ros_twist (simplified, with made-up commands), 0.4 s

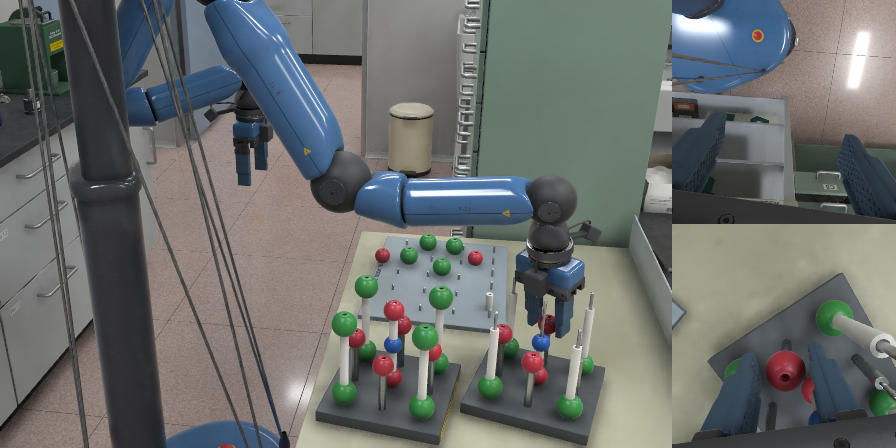R 532 -484 102, 15 7 -99, 43 -90 0, 41. L 196 216 147, 0 0 -100, 54 84 0, 94. Base. Camera -115 -1432 761, 27 87 -41, 96 -29 0

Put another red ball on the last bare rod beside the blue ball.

right_twist: {linear: {x: -0.001, y: -0.001, z: 0.015}, angular: {x: 0.00, y: 0.00, z: 0.00}}
right_gripper: {position: 0.041}
left_twist: {linear: {x: 0.000, y: 0.000, z: 0.000}, angular: {x: 0.00, y: 0.00, z: 0.00}}
left_gripper: {position: 0.094}
cmd_vel: {linear: {x: 0.000, y: 0.000}, angular: {z: 0.000}}
